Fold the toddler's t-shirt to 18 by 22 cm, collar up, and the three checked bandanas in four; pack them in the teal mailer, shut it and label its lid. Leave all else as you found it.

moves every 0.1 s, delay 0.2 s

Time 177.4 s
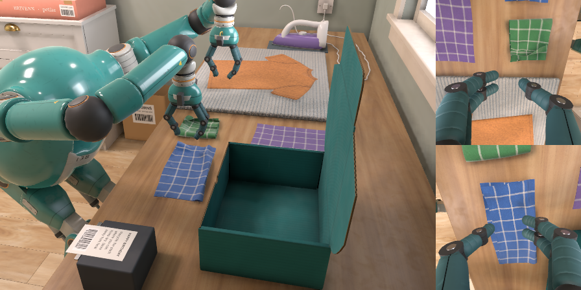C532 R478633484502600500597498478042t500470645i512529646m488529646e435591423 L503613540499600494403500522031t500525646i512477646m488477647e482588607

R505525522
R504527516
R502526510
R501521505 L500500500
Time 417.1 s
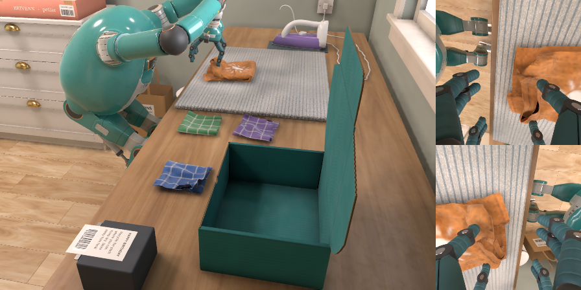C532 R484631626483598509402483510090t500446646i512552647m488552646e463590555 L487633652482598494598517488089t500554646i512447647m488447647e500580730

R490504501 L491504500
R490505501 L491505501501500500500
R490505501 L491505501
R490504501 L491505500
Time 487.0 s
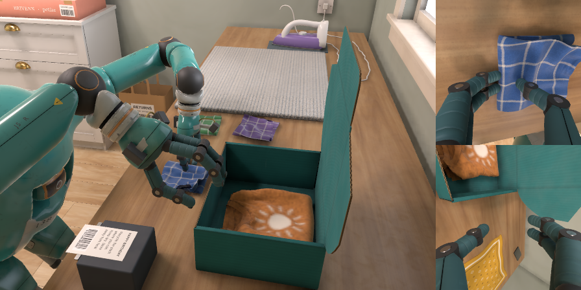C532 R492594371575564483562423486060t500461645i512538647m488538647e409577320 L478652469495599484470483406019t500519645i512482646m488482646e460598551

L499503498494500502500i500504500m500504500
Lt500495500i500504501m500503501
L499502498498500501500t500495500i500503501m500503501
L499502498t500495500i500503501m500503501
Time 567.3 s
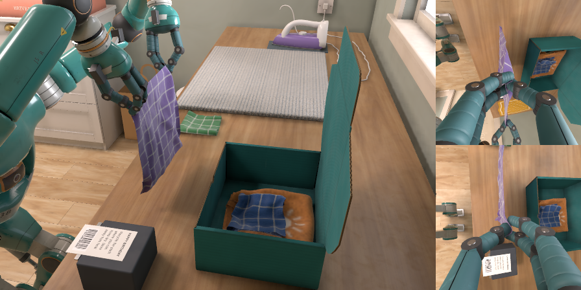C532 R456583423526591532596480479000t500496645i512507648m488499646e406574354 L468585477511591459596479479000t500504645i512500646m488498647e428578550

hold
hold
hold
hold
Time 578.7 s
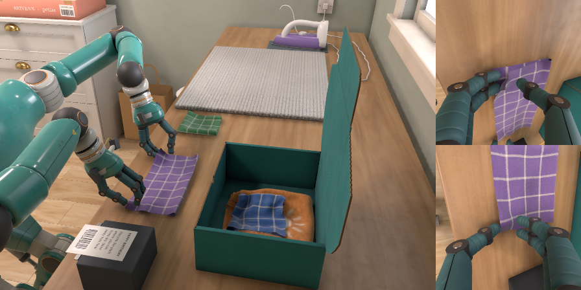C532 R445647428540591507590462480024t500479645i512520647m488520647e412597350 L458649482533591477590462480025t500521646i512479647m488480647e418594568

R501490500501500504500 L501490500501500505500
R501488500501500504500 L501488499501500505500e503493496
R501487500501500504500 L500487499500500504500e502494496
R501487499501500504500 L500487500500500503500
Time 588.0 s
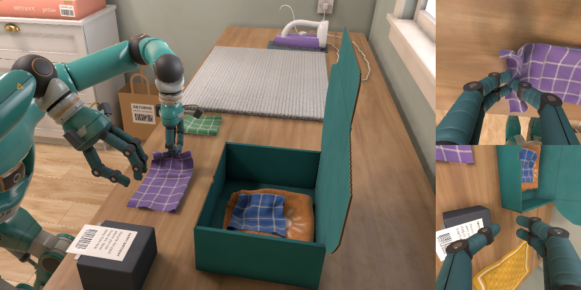C532 R458604393562577486575436484024t500479645i512520647m488520647e394580335 L469643473500600501485501401000t500511645i512498646m488499645e440594542

L499491494502500499500
L499489491
L498488489502500500500
L498488489502500500500
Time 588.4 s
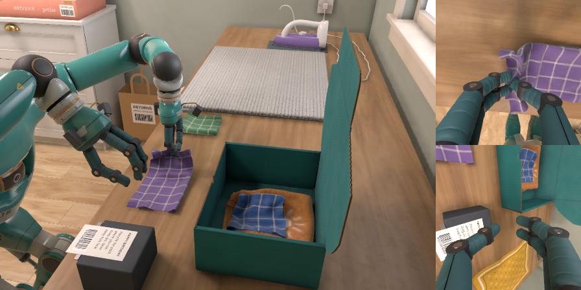C532 R458604393562577486575436484024t500479645i512520647m488520647e394580335 L468640471501600503485503401000t500511645i512498646m488499645e441592539

L498489488502500499500
L498490488502500499500
L498491486503500500500
L498492486504500500500
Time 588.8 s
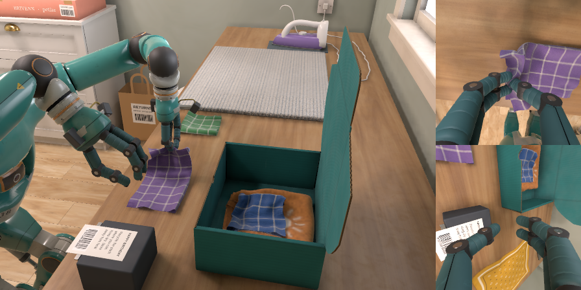C532 R458604393562577486575436484024t500479645i512520647m488520647e394580335 L467635466502600506486506401000t500511645i512498646m488499645e443590533

L498493485503500499500e503490481
L497494485503500499500e501486481
L497494485503500499500e500485481
L497495485503500499500e500488482
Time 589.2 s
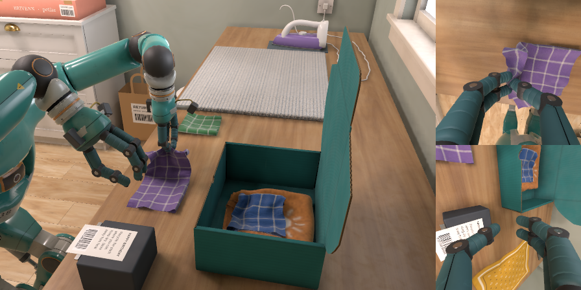C532 R458604393562577486575436484024t500479645i512520647m488520647e394580335 L466631460502599511486511402000t500511645i512498646m488499645e445586524

L498497488e501494486
L499498492501500500500
R500500500
hold
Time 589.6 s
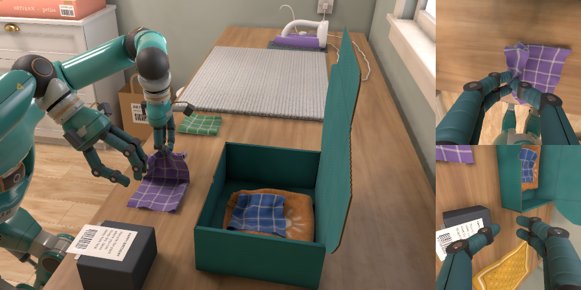C532 R458604393562577486575436484024t500479645i512520647m488520647e394580335 L465630455503599514486515402000t500511645i512498646m488499645e445582518

hold
hold
R500499498 L499501497501501500500
R500499496 L498502493
R500498494 L498503488501501500500
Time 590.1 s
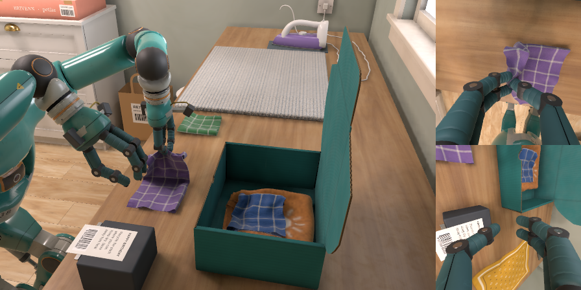C532 R458604393562577486575436484024t500479645i512520647m488520647e393580335 L465630454503599515486515402000t500511645i512498646m488499645e445582517

R500498492 L498504485501501500500e501497485
R500497490 L497505484502501500500e499493484
R500496489 L496506484502502500500e499493482
R500496489 L497507484
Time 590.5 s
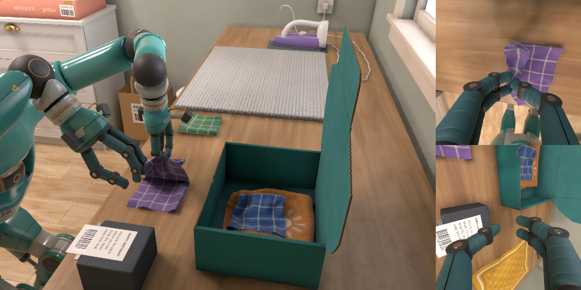C532 R458603390562577486575436484024t500479645i512520647m488520647e391580333 L464632448503598517484517403000t500510645i512498646m488499645e445581511

R500497489 L497508485501501499500
R500497488 L497510485502500499500
R500496488 L497511486503500500500
R500496487 L497512486502500500500
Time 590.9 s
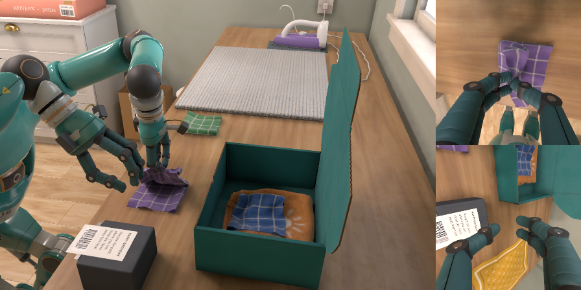C532 R458602385562577486575436484024t500479645i512520647m488520647e388581330 L463635442505598519483520404000t500510645i512498646m488499645e446581504

R500496488 L497513487502500499500
R500496488 L498514488502500499500
R501496488 L498514488
R501496488 L498514489501500500500
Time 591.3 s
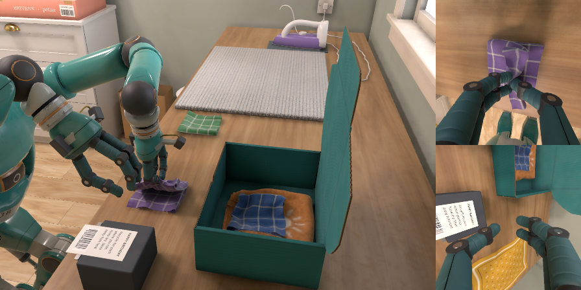C532 R458600379562577486575436484024t500479645i512520647m488520647e385582328 L462641436505597523483524404000t500510645i512498646m488499645e446584497

R500496488 L497515490
R500496490 L498515491501500500500
R500497492 L499513494
R500498495 L499511496
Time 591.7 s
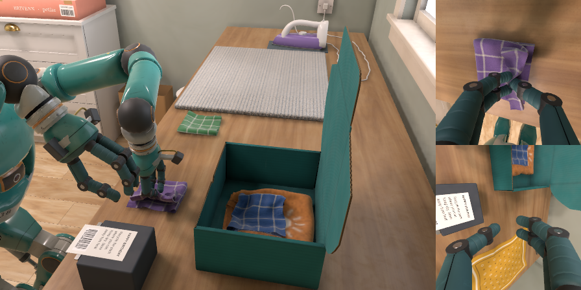C532 R458598375562577487575436484024t500479645i512520647m488520647e382582326 L461647432505597525483525405000t500510645i512498646m488499645e447587492

R500499497 L500508498
L500504499
hold
R500500500
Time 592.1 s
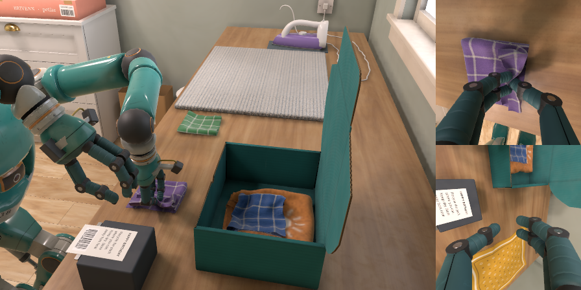C532 R458597373562577486575436484024t500479645i512520647m488520647e381582325 L460651430505597525483525405000t500510645i512498646m488499645e447589490

hold
L500500501
L500498502
L501495504
L502491507
L502489509499500500500
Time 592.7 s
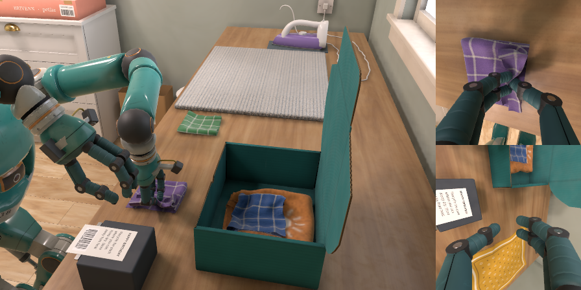C532 R458597373562577486575436484024t500479645i512520647m488520647e381582325 L460650431505597525483525405000t500510645i512498646m488499645e447588491

L502487510498500500500
L502486511498500500500
L502487512498500501500
L503488513
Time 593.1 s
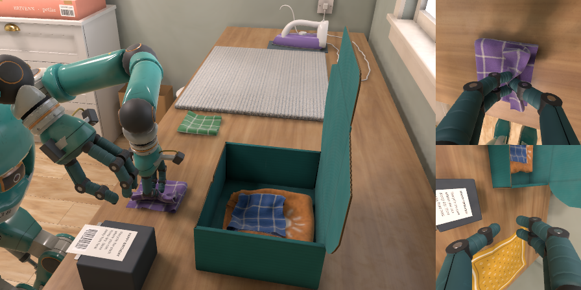C532 R458597373562577486575436484024t500479645i512520647m488520647e381582325 L461645435505597523483523404000t500510645i512498646m488499645e447586497

L504488514499500500500
L503488514498500500500e498493516
L503489515497500501500e498494518
L503490515e497494519
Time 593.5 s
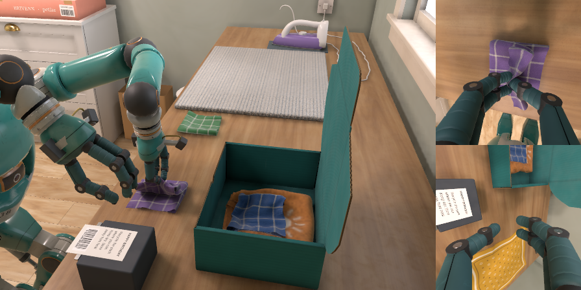C532 R458597373562577487575436484024t500479645i512520647m488520647e381582325 L463640441505598520483521404000t500510645i512498646m488499645e447583504

L503490515498500500500
L503490515498500501500
L504491517497500501500
L504492517497500501500
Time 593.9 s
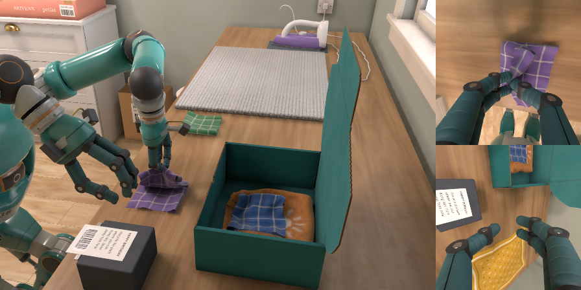C532 R458597373562577487575436484024t500479645i512520647m488520647e381582325 L464635447504599517483517403000t500510645i512498646m488499645e445581512

L502496510
L500501501
L498507492502500499500
L497512487503500499500
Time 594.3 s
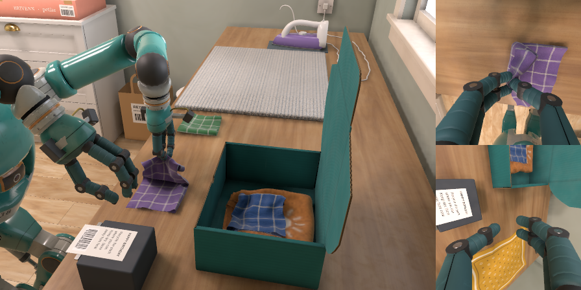C532 R458597373562577486575436484024t500479645i512520647m488520647e381582325 L465633452503599513483514402000t500510645i512498646m488499645e445581517

L496514485504500499500
L496515485504500499500
L497515487504500499500
L497515489503500499500
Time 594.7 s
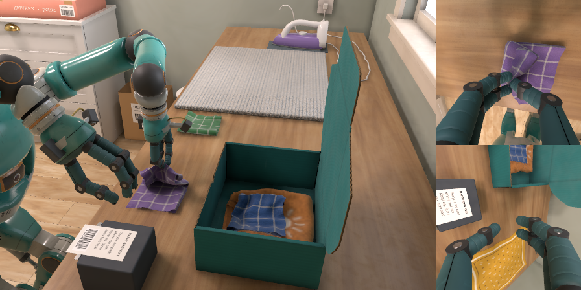C532 R458597373562577486575436484024t500479645i512520647m488520647e381582325 L464638447504598518483518403000t500510645i512498646m488499645e446583509

L497516490503500500500
L498516491503500500500
L499515492502500499500
L499513493501500499500
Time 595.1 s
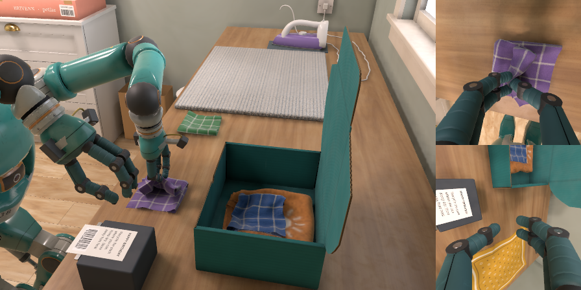C532 R458597373562577486575436484024t500479645i512520647m488520647e381582325 L462644442505597523483524404000t500510645i512498646m488499645e447586502

L498511495
L499508497
L500504499
hold
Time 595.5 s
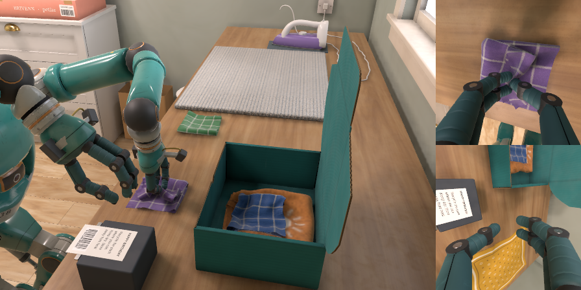C532 R458597373562577486575436484024t500479645i512520647m488520647e381582325 L462650440505597525483525405000t500510645i512498646m488499645e448588499

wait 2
L499500499t500473484i500520488m500518490
L499500498t500487492i500505495m500504496
Lt500508499i500485500m500483501
L500500498t500518501i500477501m500476502
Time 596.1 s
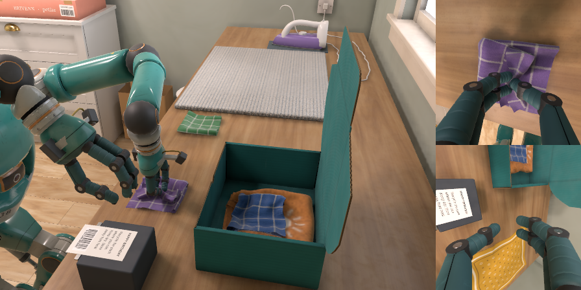C532 R458597373562577486575436484024t500479645i512520647m488520647e381582325 L462650439505597525483525405000t500511645i512498646m488499645e448588499

L500500497t500522502i500473502m500473502
Lt500514501i500483501m500483501
L499499498t500505500i500493500m500493500
L499499498
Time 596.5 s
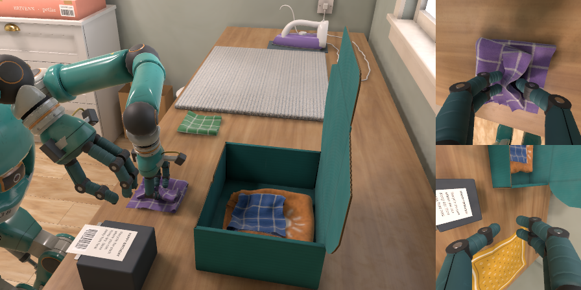C532 R458597373562577486575436484024t500479645i512520647m488520647e381582325 L462650438505597525483525405035t500527645i512475647m488475646e448589498

L500500497
L500500498
hold
hold
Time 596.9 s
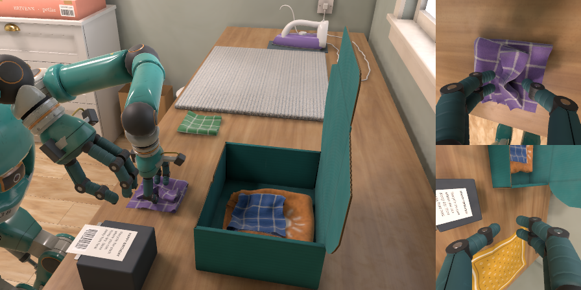C532 R458597373562577486575436484024t500479645i512520647m488520647e381582325 L461650437506597525483525405041t500530645i512472646m488472646e448588497

hold
L500496498
L499491497
L499487497
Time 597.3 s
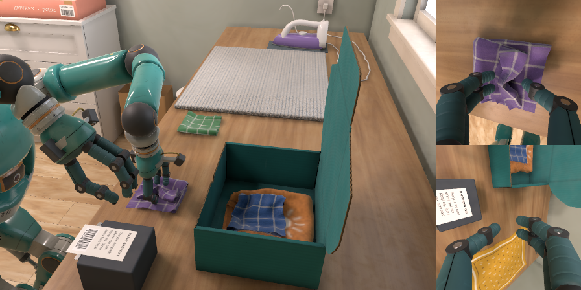C532 R458597373562577486575436484024t500479645i512520647m488520647e381582325 L461649437506597525483525405041t500530645i512472646m488472646e448588497

L500486500498501501500
L502488507492503502500e499493522
Re498496501 L504490515487504503500
L506492522485504504500
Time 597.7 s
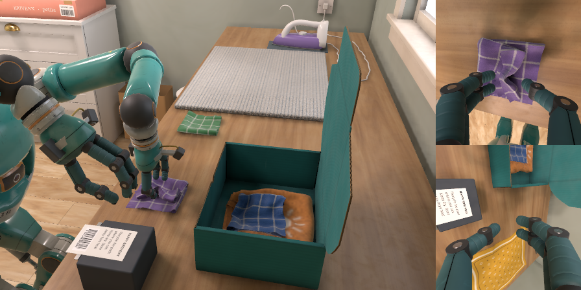C532 R458598373562577487575436484024t500479645i512520647m488520647e381583325 L461644437505598519481520404041t500530645i512472646m488472646e447586500

R500499500500500499500 L507495525485504504500
L506500523488503503500
L504503518493502502500
L503505513
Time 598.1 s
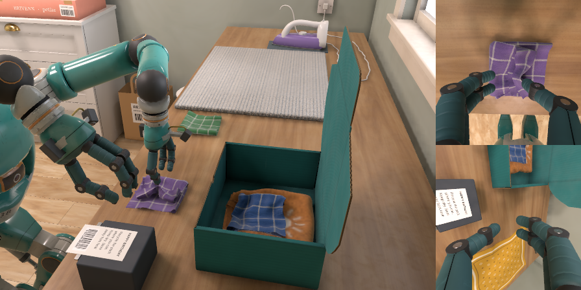C532 R458597373563577486575436484024t500479645i512520647m488520647e380582325 L464642446500600499475499403041t500530645i512472646m488472646e446588520

L502506508
L501505504500500500500
hold
hold
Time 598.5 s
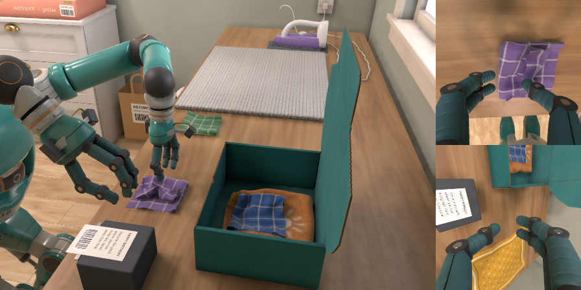C532 R458597373563577486575436484024t500479645i512520647m488520647e380582325 L465644450499600496474496404041t500530645i512472646m488472646e446589525

hold
L500499499498500500500
L500498497495500501500
L499498495492500502500
L499498494490500503500
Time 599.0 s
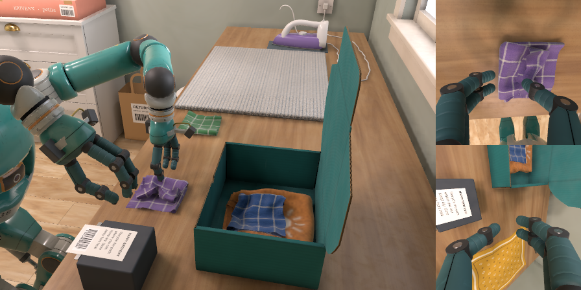C532 R458597373563577486575436484024t500479645i512520647m488520647e380582325 L465644450499600493474492404041t500530645i512472646m488472646e446590526

L499498493488499503500
L499498493486499503500
L499499495486499503500
L499500496486500503500
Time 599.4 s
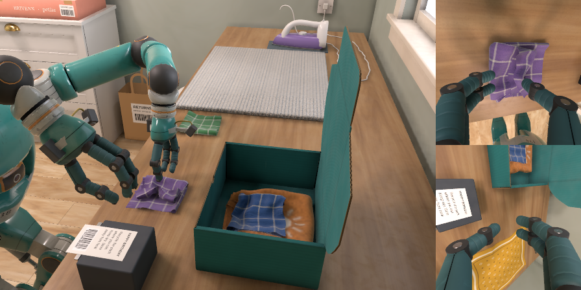C532 R458597373563577486575436484024t500479645i512520647m488520647e380582325 L464643446494597475475475406041t500530645i512472646m488472646e444593532

L499500496486500503500
L500501497487499502500
L500503499492499502500
L500506499496500501500
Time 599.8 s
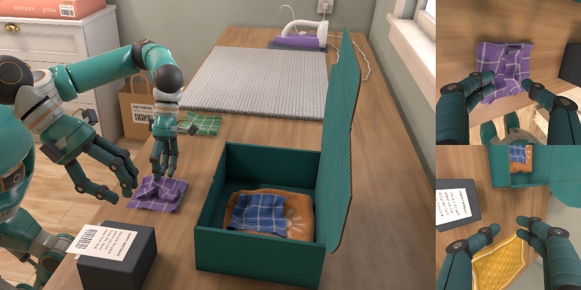C532 R458597373563577486575436484024t500479645i512520647m488520647e380582325 L464643444491589456478455413041t500530645i512472646m488472646e442598540

L500510499e500502503
L500512499498500500500e499502503
L500510499
L500508500499500501500
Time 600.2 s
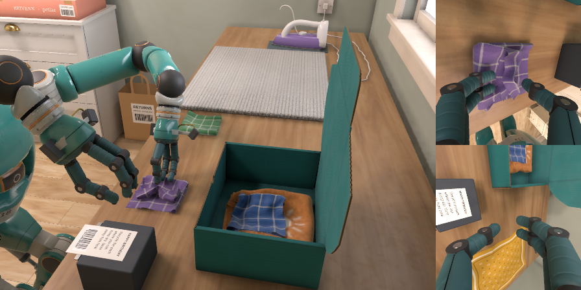C532 R458597373563577486575436484024t500479645i512520647m488520647e380582325 L464646444490587452478451416041t500530645i512472646m488472646e442599541

L500504500
hold
hold
hold
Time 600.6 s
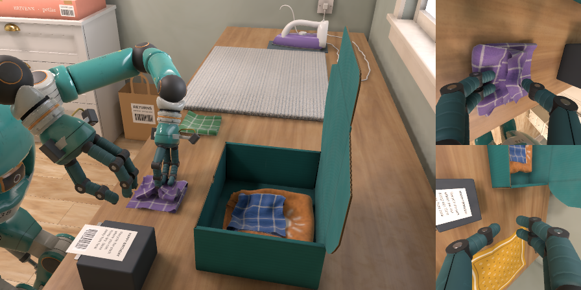C532 R458597373563577486575436484024t500479645i512520647m488520647e380582325 L464648444489587452478450416040t500530645i512472646m488472646e442600542

hold
L499501500m500500501
hold
L500501500m500499501
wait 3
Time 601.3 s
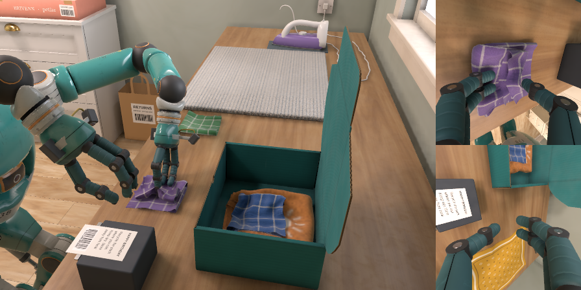C532 R458597373563577486575436484024t500479645i512520647m488520647e380582325 L463649444489587452478450416040t500530645i512472646m488472647e442600542

L500500498
L499500496
L499500494
L498500492
L498500491m500500499
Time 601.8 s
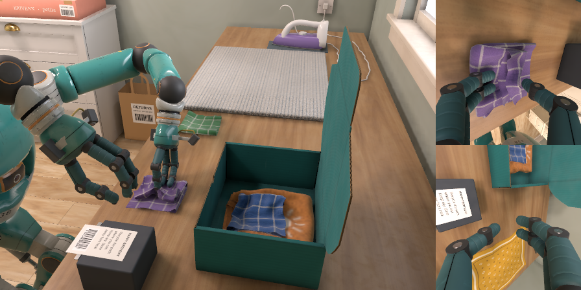C532 R458597373563577486575436484024t500479645i512520647m488520647e380582325 L463649442489587452478450416040t500530645i512472646m488472647e442600541

L498500490
L498498490
L498496490
L498495491
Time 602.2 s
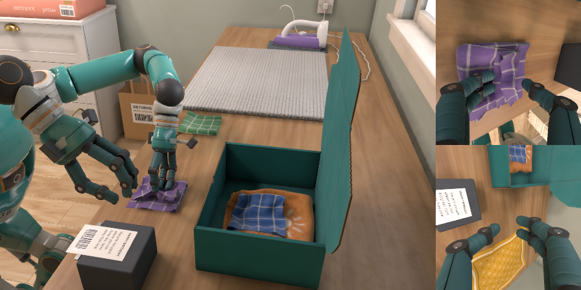C532 R458597373563577486575436484024t500479645i512520647m488520647e380582325 L462649438489587452478450416040t500530645i512472646m488472646e444600537

L498495491
L498496490
L498497490
L498497490501500499500
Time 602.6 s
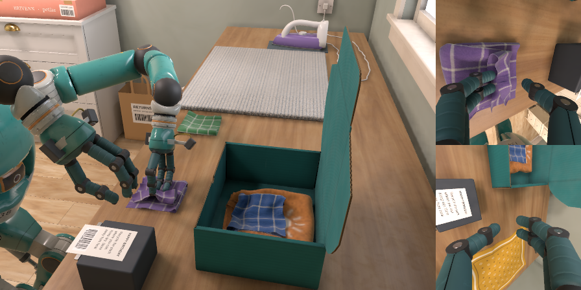C532 R458597373563577486575436484024t500479645i512520647m488520647e380582325 L461647434489587452478450416040t500530645i512472646m488472646e445600534

L498497490502500499500
L497497490
L498498490501500500500
L498499490502500500500
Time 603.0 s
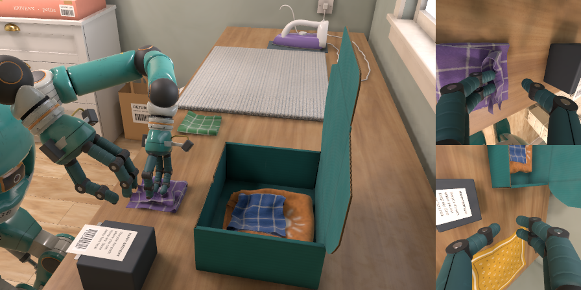C532 R458597373563577486575436484024t500479645i512520647m488520647e380582325 L460645429490588453478452415040t500530645i512472646m488472646e447599529

L498499490503500500500
L498500490503500499500
L498501490503500499500
L498502490503500499500
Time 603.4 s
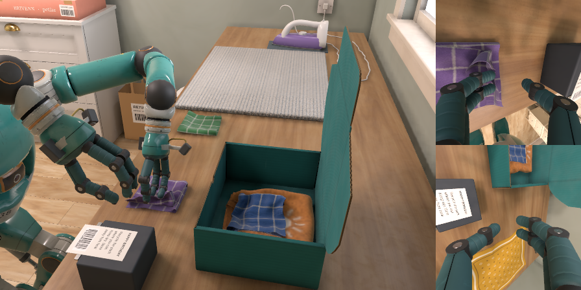C532 R458597373563577486575436484024t500479645i512520647m488520647e380582325 L459645425490590456478455413040t500530645i512472646m488472646e448598524

L498502491
L498502493502500500500
L499501496
L499501498
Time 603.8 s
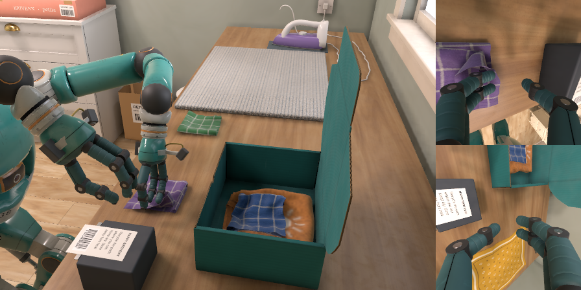C532 R458597373563577486575436484024t500479645i512520647m488520647e380582325 L459646421491591460477459412040t500530645i512472646m488472646e449597519

hold
L500500500
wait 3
L502496497
L503491495501500500500e500493493
L503487498503500499500e499489491
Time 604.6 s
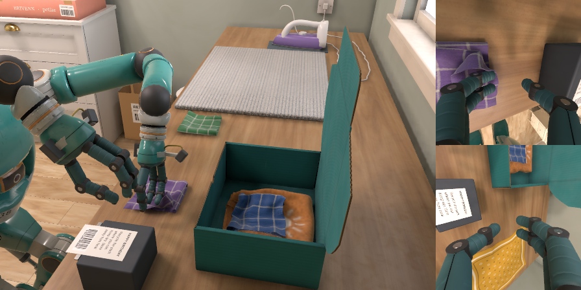C532 R458597373563577486575436484024t500479645i512520647m488520647e380582325 L458646421491591460477459412040t500530645i512472646m488472646e449597517

L502485504505500498500e498487494
L502485515508500498500e496485501
L503485524509500498500
L504490528510500498500
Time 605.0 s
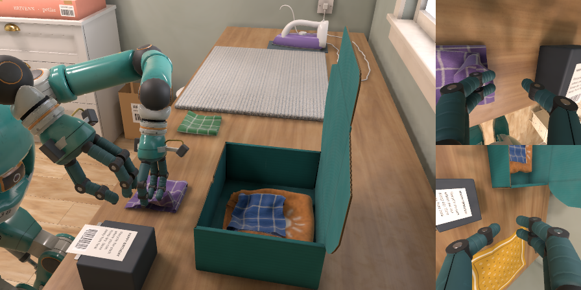C532 R458597373563577486575436484024t500479645i512520647m488520647e380581325 L460640421493594465477465409040t500530645i512472646m488472646e448591515

L504495528511501498500
L504499527511501498500
L504501526510501498500
L505503525509501498500
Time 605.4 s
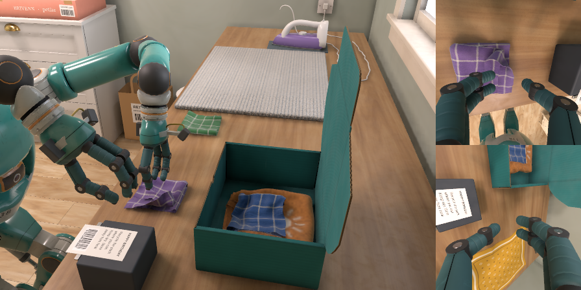C532 R458597373563577486575436484024t500479645i512520647m488520647e380582325 L462637434496598480475480405040t500530645i512472646m488472646e447587518

L505505523508500498500
L503505518507500499500
L502504512505501499500
L502503507
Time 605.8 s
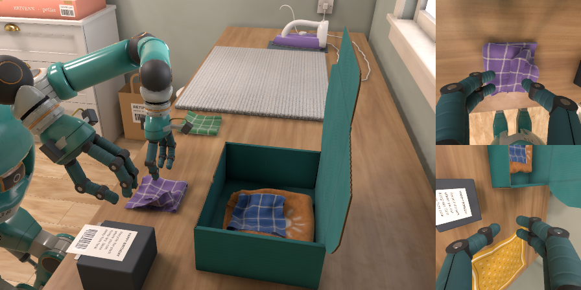C532 R458597373563577486575436484024t500479645i512520647m488520647e380582325 L464638444499600492474492404040t500530645i512472646m488472646e446587521

L501501502501500500500
hold
hold
L500503502
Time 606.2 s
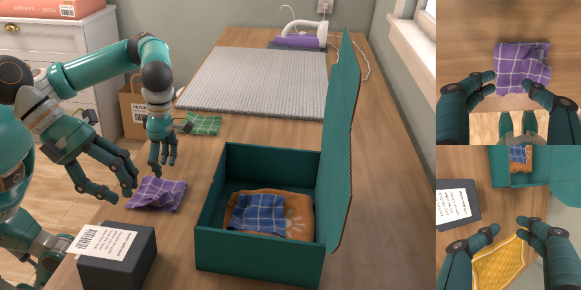C532 R458597373563577486575436484024t500479645i512520647m488520647e380582325 L464639447499600496474496404040t500530645i512472646m488472646e446587522

L501505504500499500500
L502509507
L502511507500499500500e499502506
L502513507500498500500e499502506
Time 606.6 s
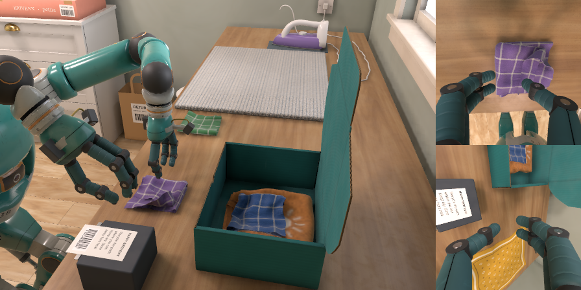C532 R458597373563577486575436484024t500479645i512520647m488520647e380582325 L464640448499600496474496403040t500530645i512472646m488472646e446588523

L501513506
L501515504501499500500
L501516501501499500500
L500515499
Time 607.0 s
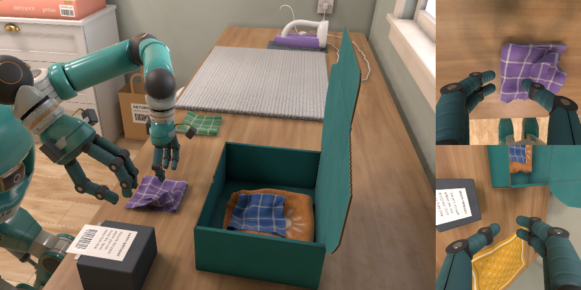C532 R458597373563577486575436484024t500479645i512520647m488520647e380582325 L465646451499600496476496403040t500530645i512472646m488472646e446589525

L499513499
L499511499
L500507499
L500504499
